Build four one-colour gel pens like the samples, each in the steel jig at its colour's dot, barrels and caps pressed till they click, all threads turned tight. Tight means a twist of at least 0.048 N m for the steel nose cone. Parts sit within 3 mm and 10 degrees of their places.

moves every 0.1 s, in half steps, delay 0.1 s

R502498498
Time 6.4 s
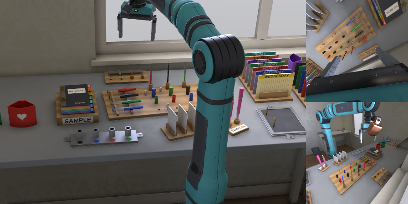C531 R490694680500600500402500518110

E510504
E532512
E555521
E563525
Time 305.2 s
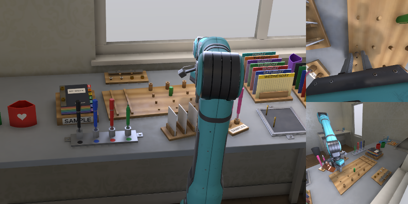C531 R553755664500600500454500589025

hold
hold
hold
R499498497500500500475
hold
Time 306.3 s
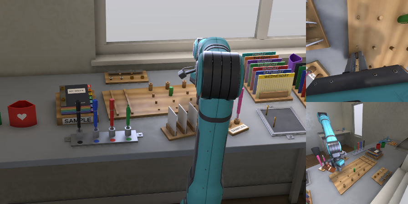C531 R553755664500600500454500589010

R469428477500482500500
R446420460500472500500
R425418446500466500500
R415422437499462502500
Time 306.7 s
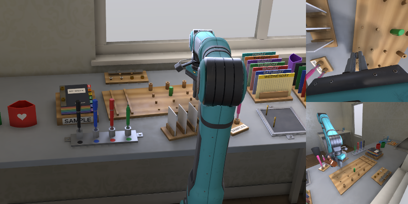C531 R547744660500600500445500583010

R408428433499460502500
R404434432499460502500
R402438429499460501500
R400440428499462501500
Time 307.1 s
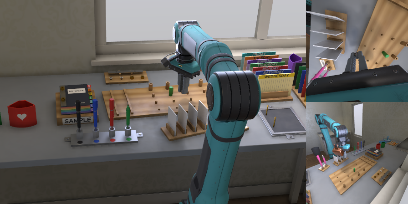C531 R531732649501600500427501569010

R400444426499462501500
R398446425500460503500
R396450426498460504500
R397452425497460502500
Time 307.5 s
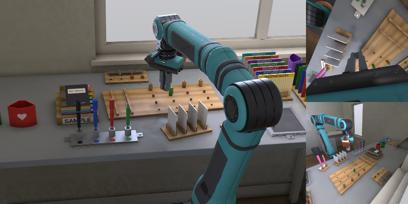C531 R514723637501600500413501550010

R394456425496460502500
R394462424498460501500
R392472423498462501500
R398486426499464503500
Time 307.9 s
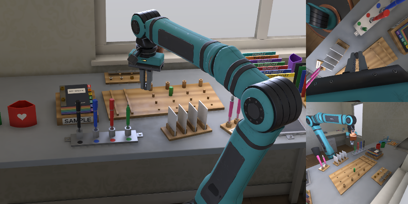C531 R497716625501600499404501529010

R420512443499470502500
R449532464498480502500
R475534482
hold
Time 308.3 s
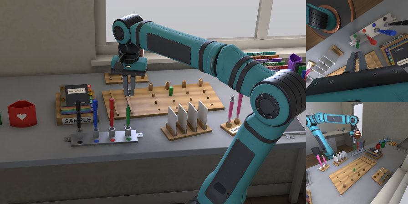C531 R485718616501600499401501513010

hold
hold
hold
R500510498
R502520498498498498500
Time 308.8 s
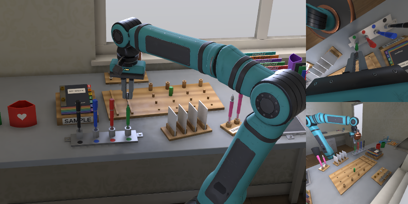C531 R484720616500600499401501512010

R502534498
R500540498
R500538498500500500500
R500528498
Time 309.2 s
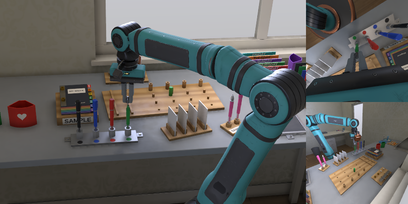C531 R484724616501600497401501511010

R500516498
R502510498
hold
R500502498
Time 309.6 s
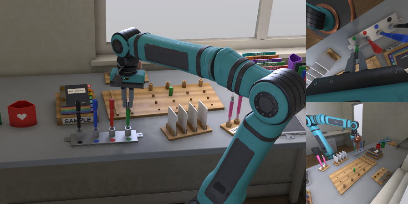C531 R484728616501600498401501512010

hold
hold
R500502498500546498500
R500502498502590498500
R500502498502624498500
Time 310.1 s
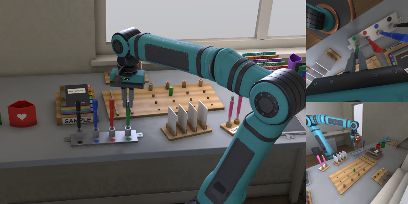C531 R484728616501600498401501517010

R499502498501634497500
R499502498501638497500
R500502497499638496500
R500502497501640496500
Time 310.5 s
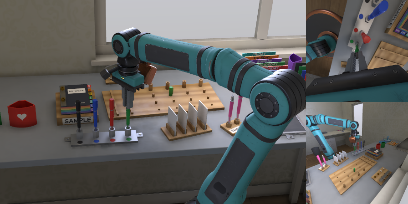C531 R484728616500600498439502579010

R499502497500640496500
R501502498501640496500
R500502498500632496510
R500502498500594498500
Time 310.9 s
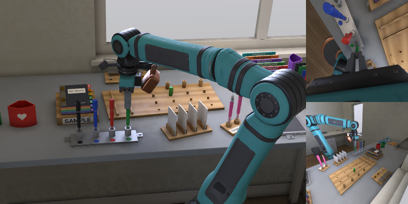C531 R484728616501600499515501599010

hold
hold
R499498498500498500500
R501498497498458501500
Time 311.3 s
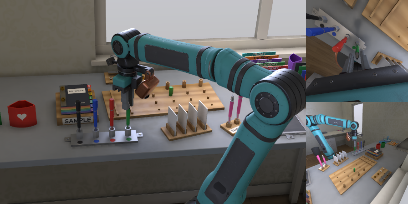C531 R484729616501600498553501585020

R501496497498414501500
R501496497499382503500
R499496498499370503500
R500496498498366502500
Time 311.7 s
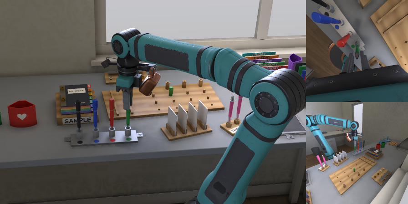C531 R484729616501600498517502598020

R500496498500366502500
R500496498499364504500
R502496496498364504500
R501498498499366504500
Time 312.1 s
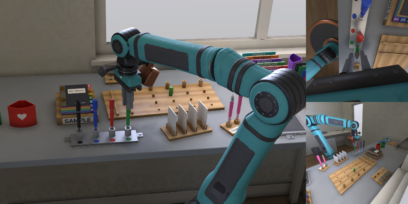C531 R484728616501600498443503582020

R501498499500366503500
R501498497499366503500
R501498497499364503500
R500498498499366504500
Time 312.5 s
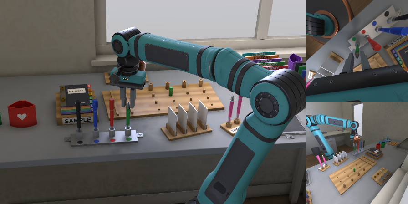C531 R485728615501600498401502517020

R500498498498366504500
R500498498499366504500
R501498498498364504500
R500498497499364504500
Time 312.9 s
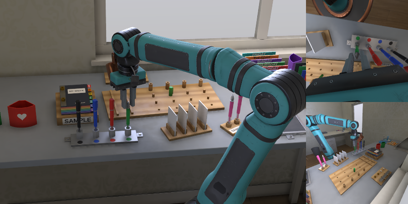C531 R485728615501600498419500442020

R499498499498366504500
R499498498499366503500
R500498500499366503500
R500498498498366502500
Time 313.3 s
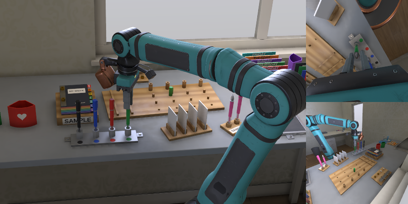C531 R484728615501600498484498401020

R500500498498366502500
R500500498499364504500
R501500498498364504500
R500498500498366503500
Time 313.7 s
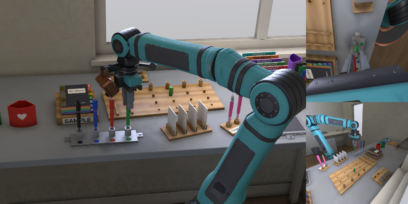C531 R485728615501600498559498419020

R499498499499372501500
R499498498499410503500
R499498498500450500500
hold
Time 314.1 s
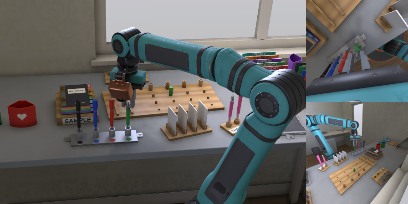C531 R484728615501600498598499479020

R500498498500496500500
hold
hold
R500498498500500500480
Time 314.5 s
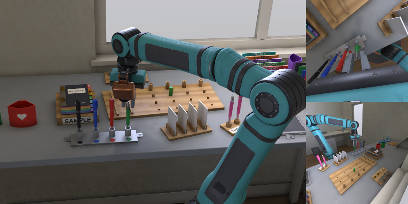C531 R485728615501600498599499486020

hold
hold
hold
R500500498500524500500
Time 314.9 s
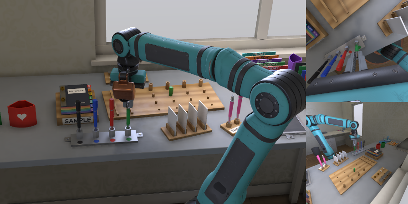C531 R485728615501600498599499486010

R500500498502566498500
R500500498502604498500
R499500498501626498500
R500500500501632497500
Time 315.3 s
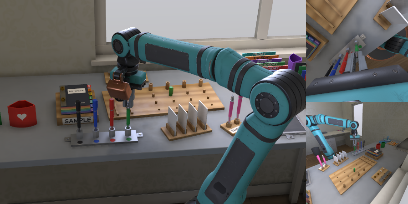C531 R484728615501600498591498458010

R502500499502634496500
R501500499501634496500
R501500498500636496500
R501500498501636496500
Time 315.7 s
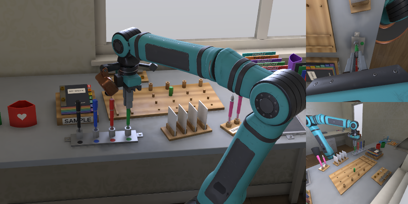C531 R484728615500600498535498406010

R500500498501634496500
R500500498502634496500
R501500498501634496500
R501500497500636496500
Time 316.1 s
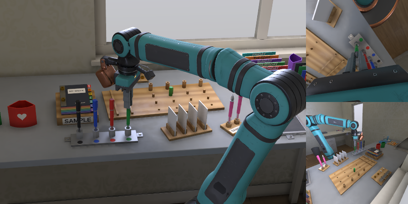C531 R484728616501600498458498409010

R500498497500636497500
R500498497501634496500
R499498497502634497500
R499500497501634496500
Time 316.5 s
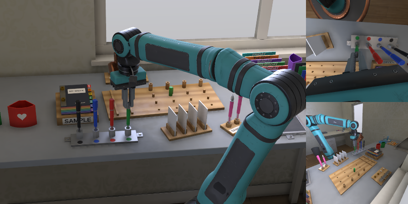C531 R485728616500600498406500467010

R500500498501636496500
R500500498500636496500
R500498498501634496500
R499498498502634495500
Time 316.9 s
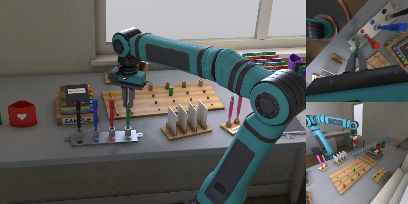C531 R484728615500600498410501544010

R500498497501634494500
R501500499501634496500
R501500498500634496500
R501500498499636496500
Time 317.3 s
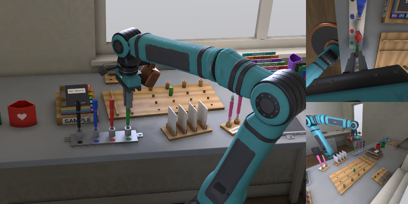C531 R484728615501600498467502594010

R500500498501636496500
R500498498500612498510
R499498498499568498500
hold
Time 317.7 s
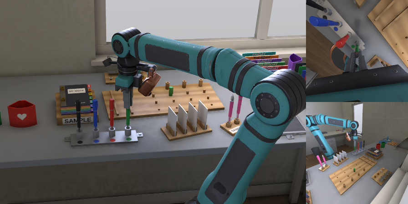C531 R485728615501600498542501591018

hold
R501500497500478500500
R501500497499436503500
R501498497499396503500
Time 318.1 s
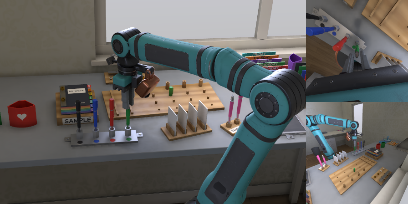C531 R484728615501600498551501586020

R499498498499374503500
R499498498499368502500
R500498498498366502500
R500498498500366504500
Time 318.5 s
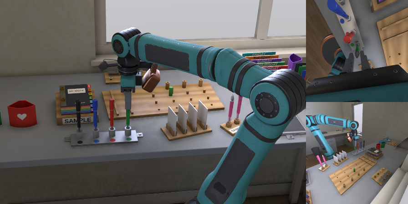C531 R485728615501600498488502599020

R501498498499366504500
R499498497500366504500
R498498499500364503500
R499500498500364503500
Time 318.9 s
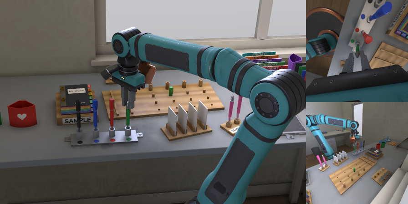C531 R485728615501600497421502562020

R500500500499364503500
R499500498499366502500
R500498498498366504500
R500498498499366504500
